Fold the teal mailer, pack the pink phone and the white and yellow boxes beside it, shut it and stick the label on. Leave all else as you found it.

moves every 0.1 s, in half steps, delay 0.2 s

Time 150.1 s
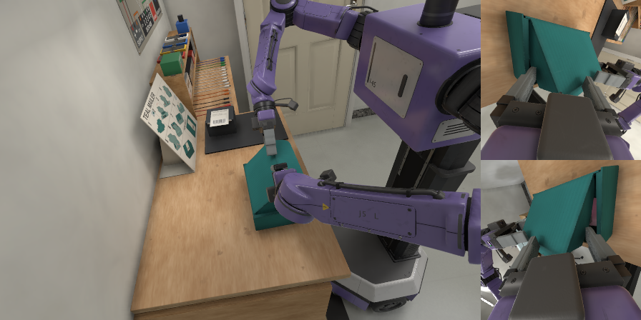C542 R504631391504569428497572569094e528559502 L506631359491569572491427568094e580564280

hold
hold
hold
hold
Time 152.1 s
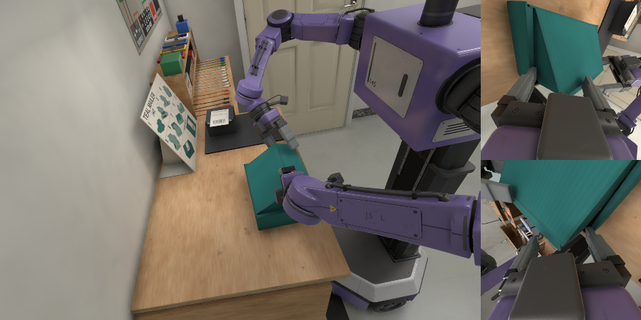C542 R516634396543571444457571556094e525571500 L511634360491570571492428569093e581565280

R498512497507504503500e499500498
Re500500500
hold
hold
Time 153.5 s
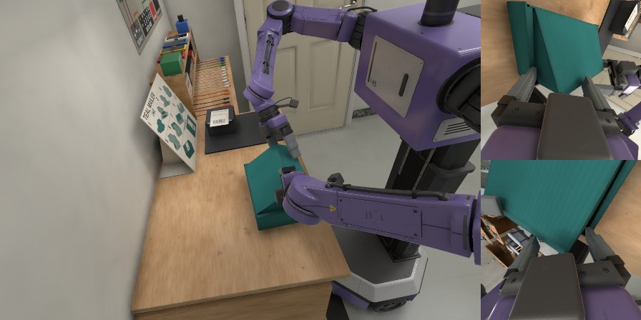C542 R516637394526585454457553573093e524561494 L511634360491570571492428569093e581565280

R487522487526532509500e501448444 L497512499
R486520490521532505500
R484518491517532503500
R484516494511530502500
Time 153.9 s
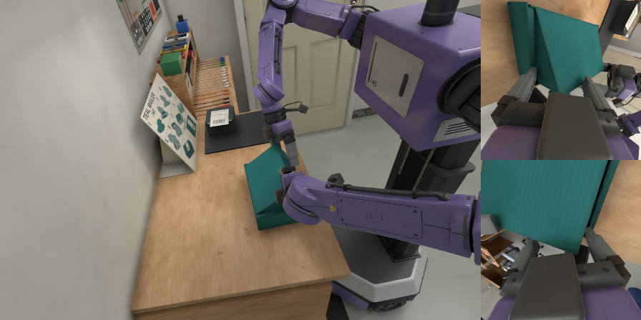C542 R514639392513593464468538587094e524550484 L511634360491570571492429570093e581565280

R486516493510526501500 L497512502499500498500
R491518494513516501500 L496516508485500496500
R496520493518504502500 L496522512471500493500
R499522496521496503500 L496526515464500493500e451450535
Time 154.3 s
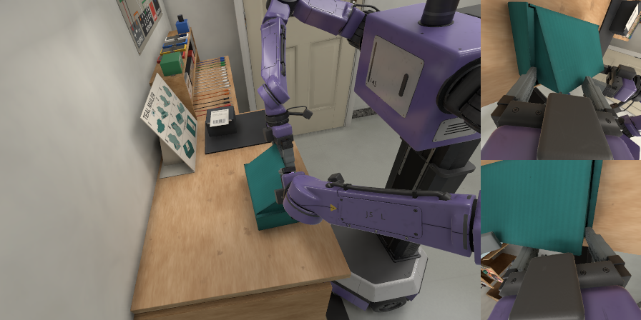C542 R513640391506595471479530593094e525545477 L511635360491572569492431572093e580563280

R501522497522492504500 L496528515462500494500e450448541
R503522498522490504500 L496528515465498495500
R503522498519488504500 L496526512467498494500
R501518497511492502500 L496522508478498496500
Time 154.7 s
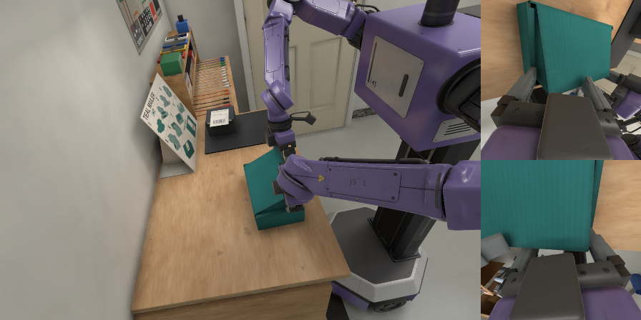C542 R513642391503599486474514595094e526542467 L510637362493586551490449585093e572554287

hold
hold
hold
hold
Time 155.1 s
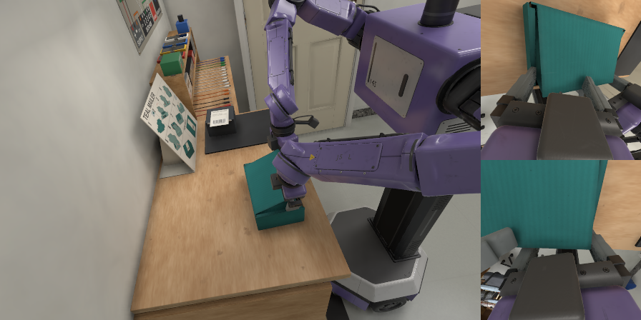C542 R514643391502600493470508595094e527542463 L510638363494590543489457589094e569549291

R508494504496488498500 L499520506489500498500
R514476514494474499500 L497524507479500497500
R521448527496466508500e514472556 L497524507479500497500
R516422542498468516500e531450564
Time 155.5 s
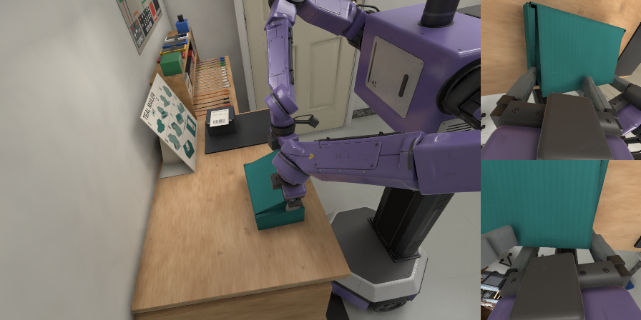C542 R515642392503600492464509593094e527541465 L510639363495592540489460591094e568547293

R502416564509476510500e534452561
R483426579522486500486e529464553 L499512503499500498500
R447450589531502496500e517480529 L498516501492500498500
R414474591535518498492e508490504 L498520501483500497500
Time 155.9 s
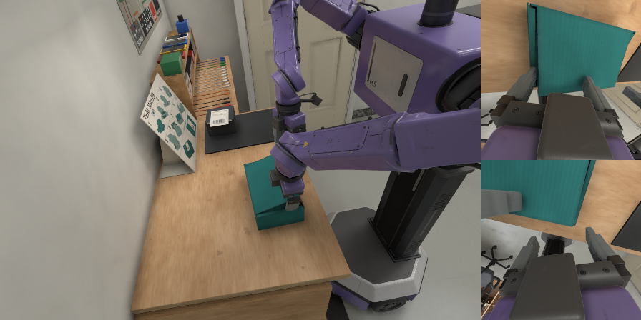C542 R516627404498600498448501586080e532533476 L510640363496594532488467594094e565544297

R393488591537528501500e500496483 L499522503473500496500
R387492590537532504491e495502472 L499526503468500495500
R385494590538532506500e492506467 L499526503465500495500
R387494590537532509492e489510462 L499526503468500495500
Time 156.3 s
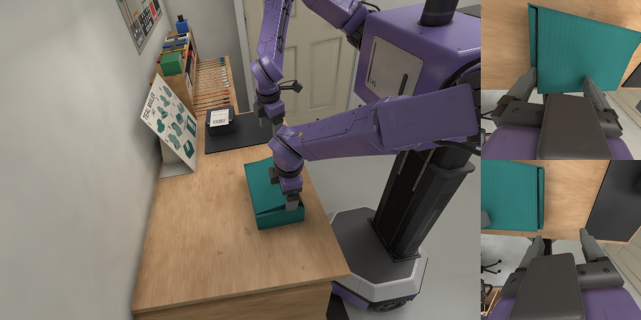C542 R500624418499599517461484591063e533532476 L510642363498598518488482598093e560539306

R387494590537530511500e486516458 L498524501473500496500
R389494589536530514491e483524456 L498518501479500497500
R388504588536528514500e476538454 L499496503497500499500
R389514587534528515492e471550454 L497476507516500502500
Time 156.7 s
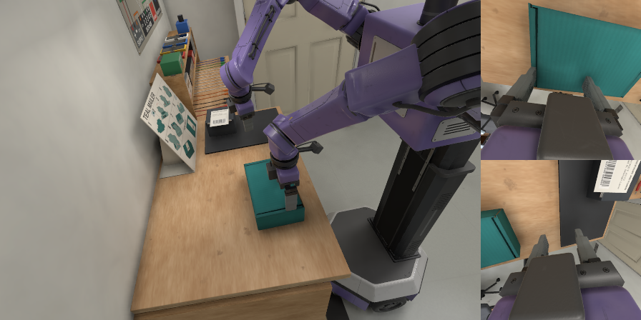C542 R480623434499592538479463590046e531535469 L510644364500600499488501599094e554534319

R392528587529522514500e465564466 L490470507529500504500
R404532579521514513492e465568477 L482476505537500504475
R434526556513506508500e478550493 L477486506539500505500
R466514528 L476492507539498505472
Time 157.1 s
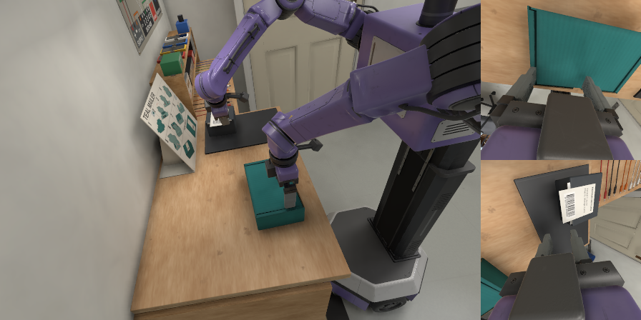C542 R461627449499584554495446584030e525546463 L509640365499599512488488599073e558536311

L476492507539498505500
L478494503539498505475
L478504503538498506500
L479518502532498505480
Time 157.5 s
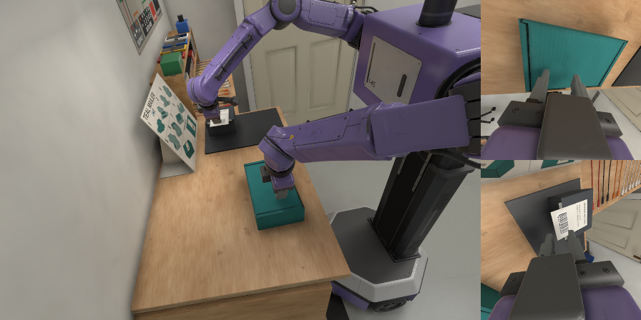C542 R457629453498583556497444583030e523549462 L504638366495592539487461591020e562546299

L488528503521500503500
L494530502e498534487
L498526501e495520496
L500520500e496514498
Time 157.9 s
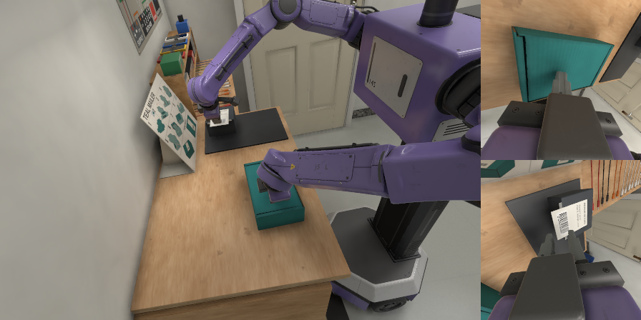C542 R457629453498583556497444583030e523549462 L501643366494587549488450586000e563555293

L500514500
hold
hold
hold
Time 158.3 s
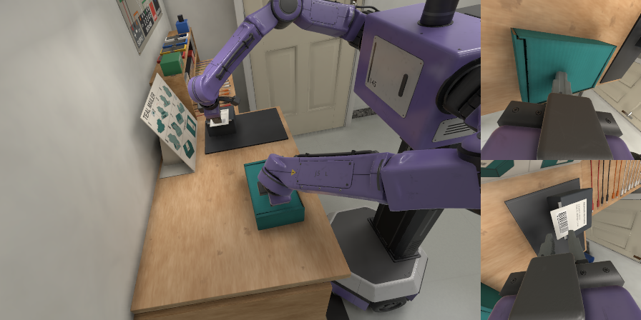C542 R457629453498583556497444583030e523549462 L501644366493586550488450586000e562556293

hold
hold
hold
R497502499
R494504499
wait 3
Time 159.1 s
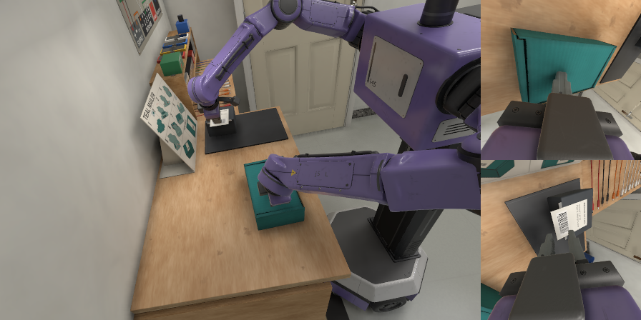C542 R457629453498583556497444583030e523550462 L501644366493586550488450586000e562556293

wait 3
R498510501512502499500
R497518502524502500500
R498526501534500501500
R497526502537500501500
R498528501537500501500
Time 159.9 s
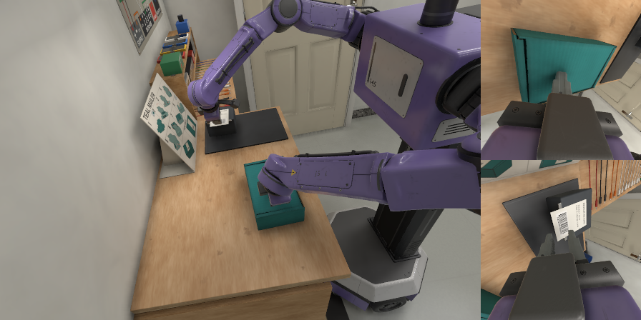C542 R457631453498576565498435576030e522554456 L501644366493586550488450586000e562556293

R497528502537500501500
R498528501537500501500
R498526504534500501500
R497522514523500502500
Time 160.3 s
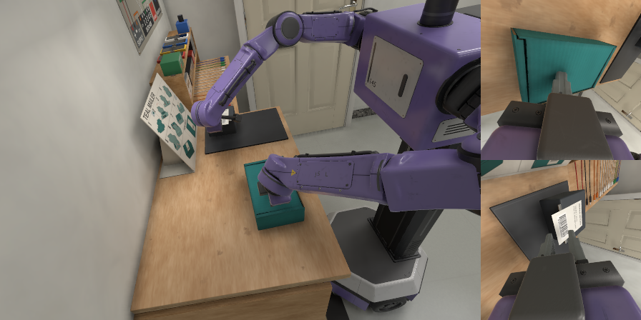C542 R457635454498561579498421561030e522565446 L501644366493586550488450586000e562556293

R496516527
R496512537
R499512537
R498510526
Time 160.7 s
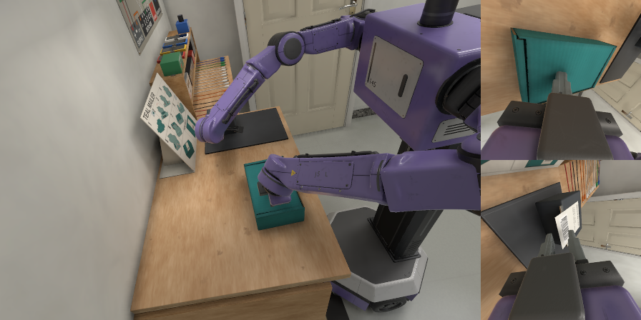C542 R457639457498550587499413550030e522571445 L501644366493586550488450586000e562556293

R498504511
R498494504e498492511
R498484504
R498482504
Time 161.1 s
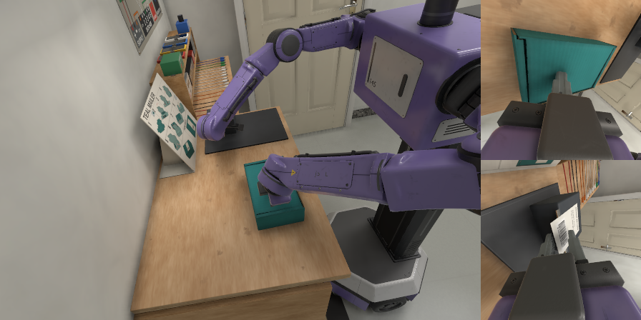C542 R457640461497550587499413550030e521569447 L501644366493586550488450586000e562556293

R497486499
R498494497502500499500
R498498497
hold
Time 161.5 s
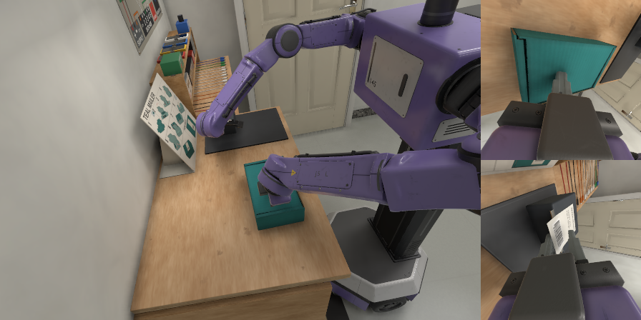C542 R457637461498550586499414550030e521567448 L501644366493586550488450586000e562556293

R497500499500500500484
hold
hold
hold
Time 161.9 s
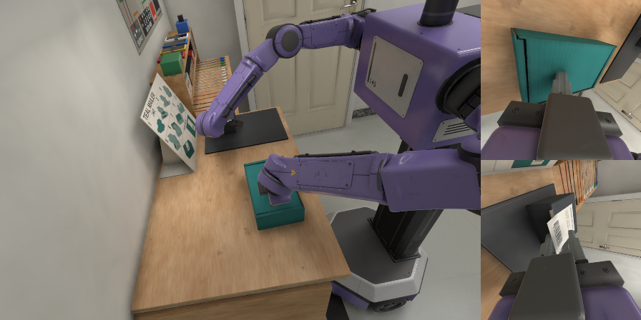C542 R457637461498550587499413550014e521567448 L501644366493586550488450586000e562556293

hold
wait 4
R497502499500500500486
hold
R498500501
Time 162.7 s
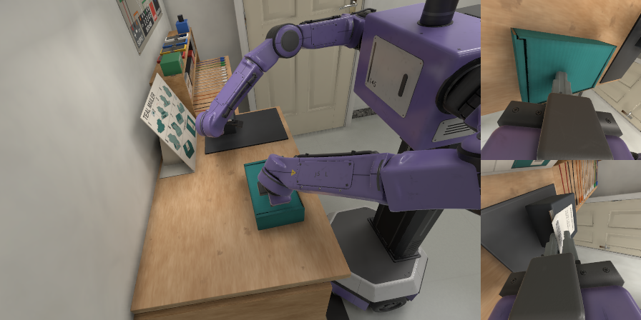C542 R457637461498550587499413550000e521567448 L501644366493586550488450586000e562556293

hold
hold
hold
R497492499
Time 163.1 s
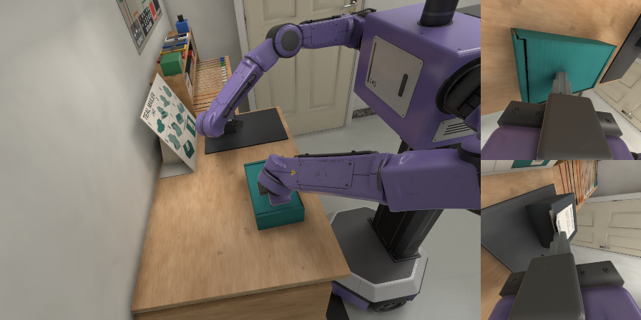C542 R457637461498550587499413550000e521567448 L501644366493586550488450586000e562556293

R498480501
R497466507
R498458511
R497450514
R497442514
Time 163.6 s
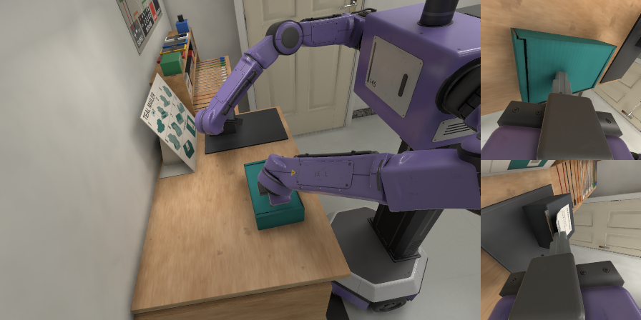C542 R457633462497550587499413550000e522562449 L501644366493586550488450586000e562556293

R500418507501500497500e514442517
R506400494500496493500e518434512
R519412468500490483500e522442500
R531442445502484470500e520462487
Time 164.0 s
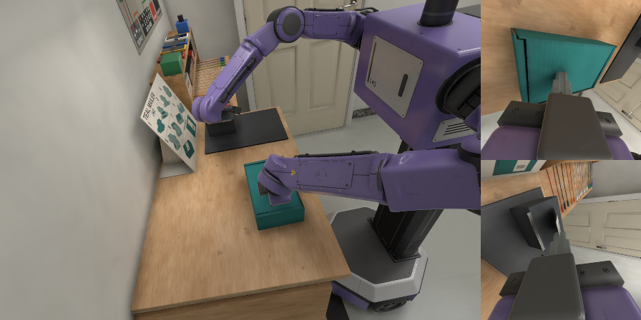C542 R457620464497550587498413550000e524552451 L501644366493586550488450586000e562556293

R540474430503480462500
R541492424502478460500
R542502423502478460500
R542504426502478460500
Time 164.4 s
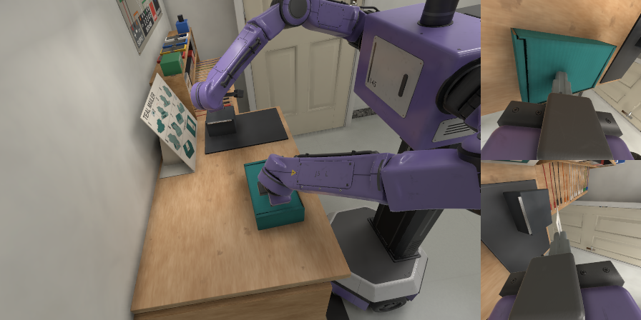C542 R463610454497550587478415548000e527546448 L501644366493586550488450586000e562556293

R542504426499476462500e510498479
R542502426494472466500
R540502430485470474500
R537502434479468480500
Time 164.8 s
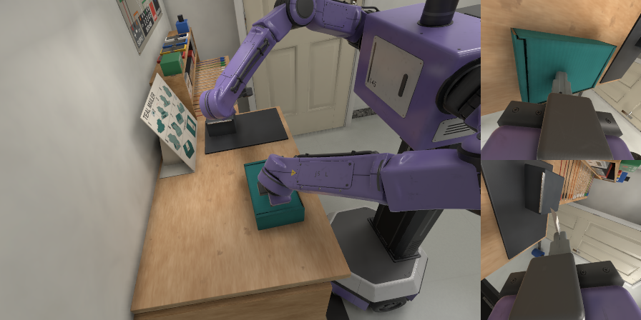C542 R471610441496551586452424543000e530545443 L501644366493586550488450586000e562556293

R537502437476466485500
R535502438475464488500e507466536
R535504438476462492500e504472538
R535502438477462494500e503476537
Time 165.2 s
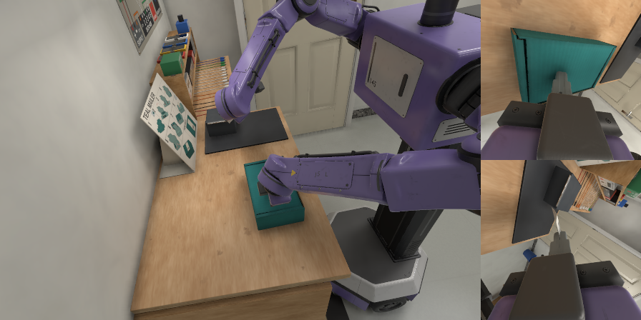C542 R478610429486562577434436539000e532539447 L501644366493586550488450586000e562556293

R535502438478460496500e504480531
R534502436481460496500e503484529
R534504436482458498500e501490526
R534502436483458500500e500492522
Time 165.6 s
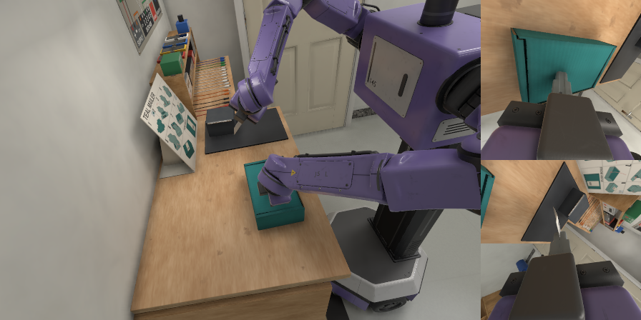C542 R485610417470573562423443530000e533535453 L501644366493586550488450586000e562556293

R535502438485458503500e501494519
R535502438486458505500e500496514
R537504437490456507500e498500508
R535502438491456508500e498502504
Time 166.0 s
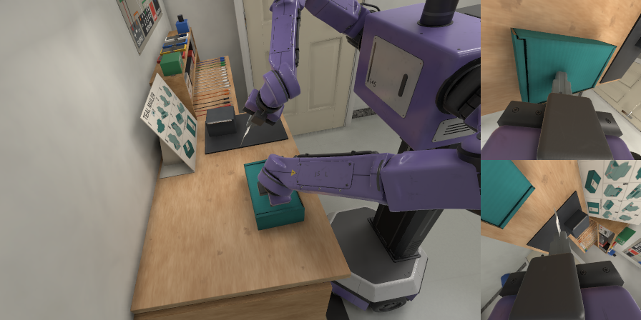C542 R492611406456578545418445514000e533534456 L501644366493586550488450586000e562556293

R537504437492456510500e499502498
R534504436492458513500e498502494
R536506432491460516500e500504486
R535512433487464521500e501506480
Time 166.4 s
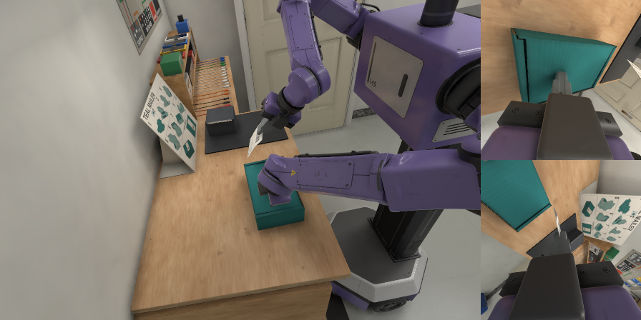C542 R499611395441577526420440495000e533534456 L501644366493586550488450586000e562556293

R521532442481470525500e497514478
R506552455473478528500e490522478
R488570472470482527500e484532480
R478574486469486526500e480538485
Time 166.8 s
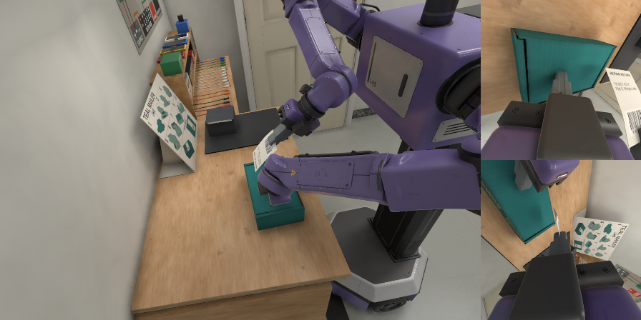C542 R504615382426567503433427485000e532536452 L501644366493586550488450586000e562556293

R482554495478490517500
R490528499
hold
hold
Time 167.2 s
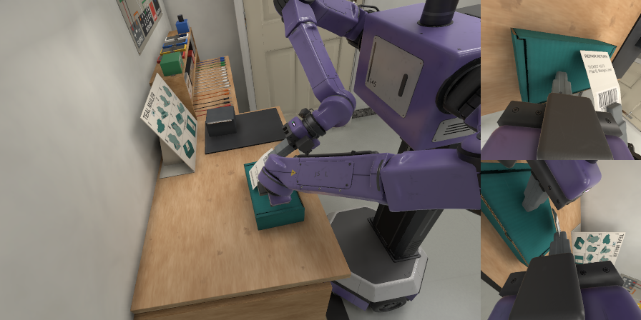C542 R502625380419558489443418492000e530541450 L501644366493586550488450586000e562556293

hold
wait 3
R498510501 L498488501
R502520503 L497470502
R509526503 L497468502
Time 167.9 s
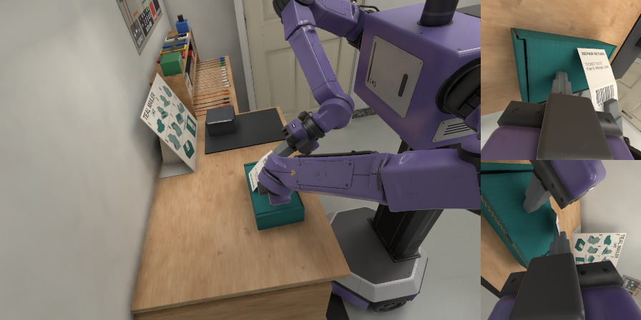C542 R502625381419557489443418492000e529541450 L501644366493586550488450586000e562556293

R519528504 L496480505500500500500
R525532505 L482490520506500501500
R525538505 L460492534511500502500
R521544503e498524475 L444490545516500502500
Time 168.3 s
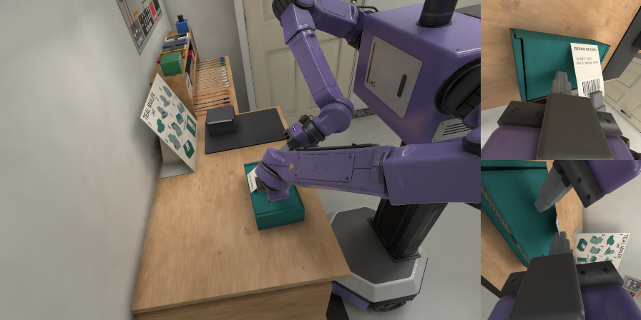C542 R503630381419557489443418492000e530543447 L501639367494587550488450586000e562554293

R519542499e498526475 L440492547517500503500
R513538501e497524481 L460508534
R508530502e499518484 L482522517
Re499512491 L497530502
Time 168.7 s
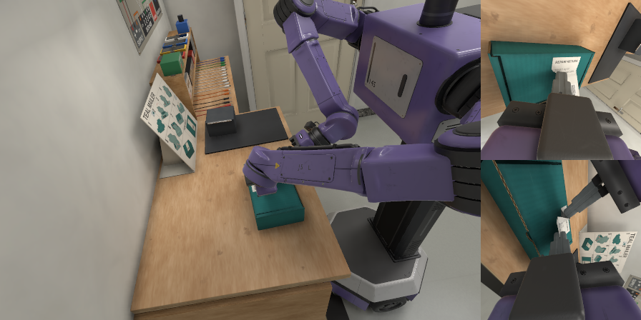C542 R507638382419557489443418492000e529547442 L491638374493582557489443581000e556559298

R502512499 L498534497
R500506500 L498538494
L496530501500500500500
R500496500 L500516500
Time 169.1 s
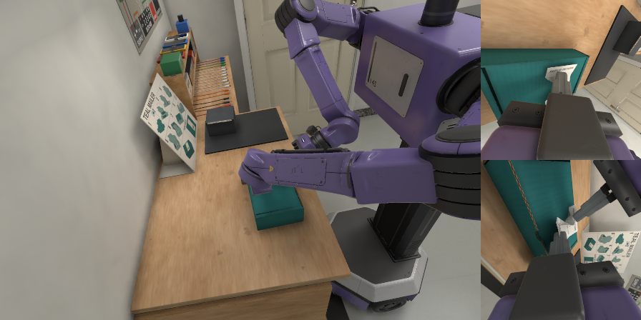C542 R508641382419557489443418492000e529549441 L490643375492581558489441580000e555562298

R500496500500500500513
R500498500
hold
hold
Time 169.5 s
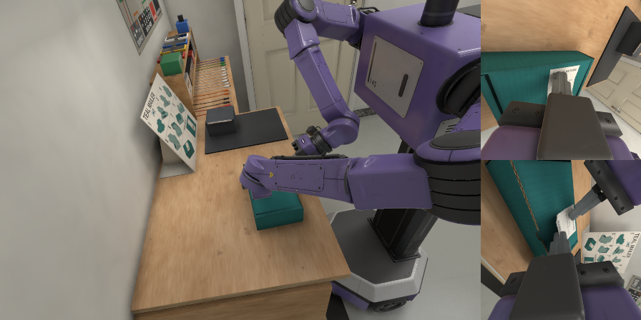C542 R508640382419557489444418492013e529548441 L490643375492580559490441580000e555562298

R500500500
R514496503
R529492504
R541490506
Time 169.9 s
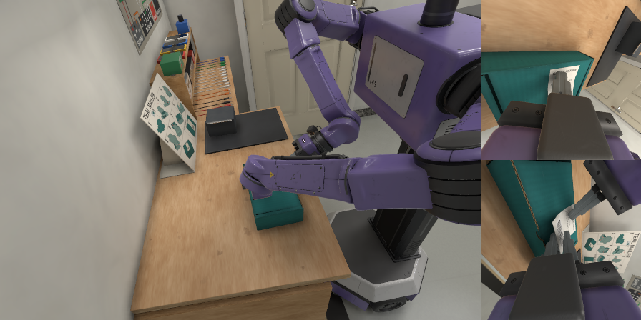C542 R509640382419557489443418493013e529548441 L490643375492580559490441580000e555562298

R539488505e511488488
R527492504e506494494
hold
hold
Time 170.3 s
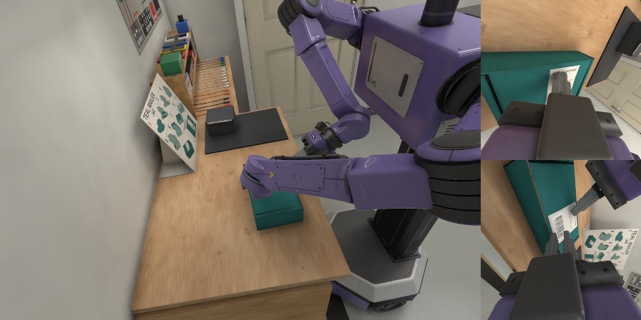C542 R516637383419557489443418492013e531546439 L490643375492580559490441580000e555562298

hold
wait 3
R468498507502500489500
R439496510503500476487
R416498508503500469500e462510593
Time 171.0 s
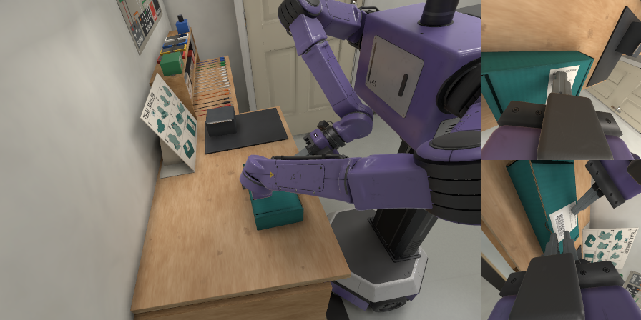C542 R517637383419557489443418492013e531546440 L490643375492580559490441580000e555562298

R413508500503500469500e465524581
R419524494504500473500e471536553
R430536492502500477500
R452538494
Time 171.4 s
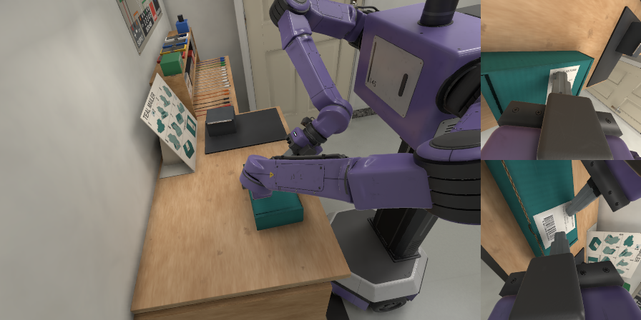C542 R503638384430571491430429491000e525549455 L490643375492581559490441580000e555562298

R476530497500500493500
R494518499
R502510499
R513510501
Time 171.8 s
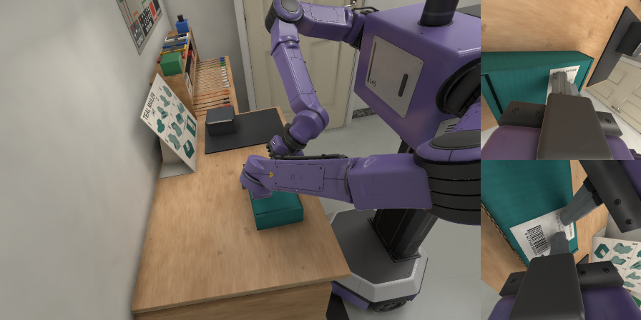C542 R495643383436576492424435490000e523553456 L490643375492580559490441580000e555562298

R527510504
R539510505
R548512506e503498491
R547512505e502500492
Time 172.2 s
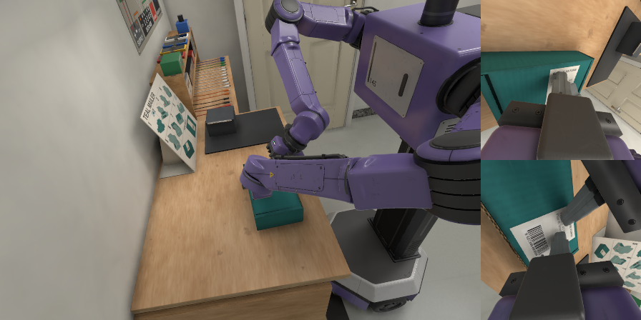C542 R498643383435575491425434490000e523552455 L490643375492580559490441580000e555562298

R545512506e503498491
R548512506e503498491
R545512506
R535512505
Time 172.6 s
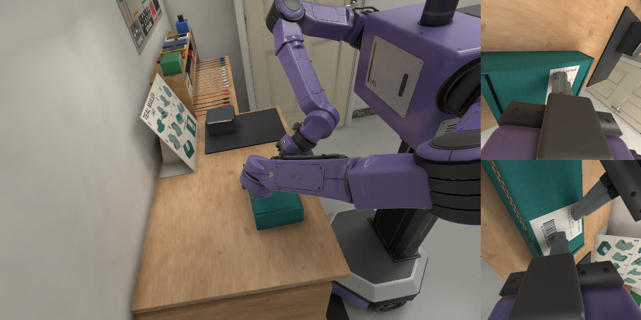C542 R504643384435575491425434491000e524551454 L490643375492580559490441580000e555562298

R521510503
hold
hold
R508510502
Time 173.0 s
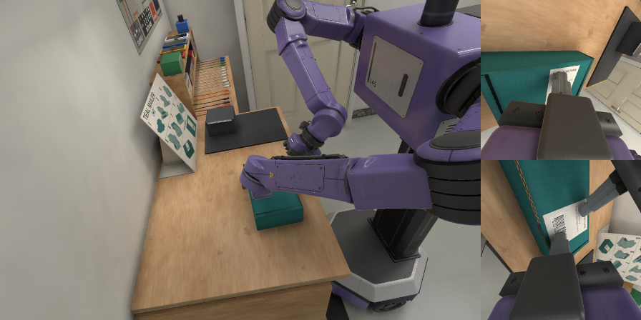C542 R508644385435575491425434490000e524551453 L490643375492580559490441580000e555562298

R509504503 L501508497
R512478511500500493500 L507478488494500499500
R515448526502500489510 L515446473489500498510e527460487
R518430548503500486500 L532430444481500496509
R527434569504500481527e509456600 L550438420473500496519
